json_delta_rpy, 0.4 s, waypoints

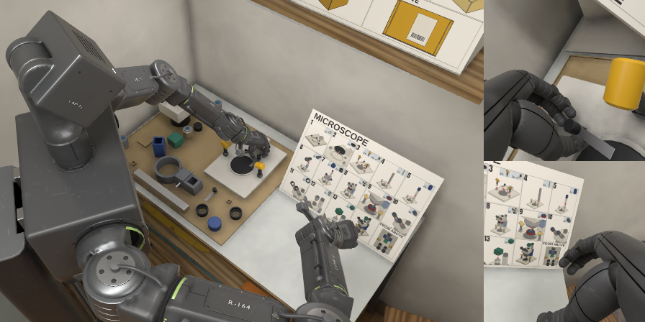R 550 -92 270, 0 31 -95, 100 -1 0, 55, tips 13 6 104, 20 73 105, 5 73 106, -8 34 55, -18 32 50. L 543 376 44, 3 0 -100, -100 -4 -3, 19, tips 13 -23 105, 20 -55 106, 6 -53 105, -9 -35 50, -18 -33 46. Base. Camera 149 -554 1278, 21 59 -78, 94 -34 0

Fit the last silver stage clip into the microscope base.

{"right": {"position": {"x": -0.2, "y": 0.0, "z": 0.1}, "thumb": {"thumb_x": 0.1, "thumb_y": -0.2, "thumb_z": -0.1}, "index": {"index_x": -0.1, "index_y": -0.3, "index_z": 0.0}, "middle": {"middle_x": 0.0, "middle_y": -0.1, "middle_z": 0.0}, "little": {"little_x": -0.3, "little_y": 0.5, "little_z": -0.5}}, "left": {"position": {"x": -0.5, "y": 0.3, "z": 14.5}, "grip": 0.26, "thumb": {"thumb_x": 0.0, "thumb_y": -0.2, "thumb_z": 0.0}, "index": {"index_x": 0.0, "index_y": -0.7, "index_z": 0.0}, "middle": {"middle_x": 0.0, "middle_y": -2.9, "middle_z": 0.1}, "ring": {"ring_x": 0.0, "ring_y": 1.7, "ring_z": 3.9}, "little": {"little_x": 1.1, "little_y": 1.5, "little_z": 2.5}}, "base": {"forward": 0.0, "left": -0.1, "turn_left": 0.0}}
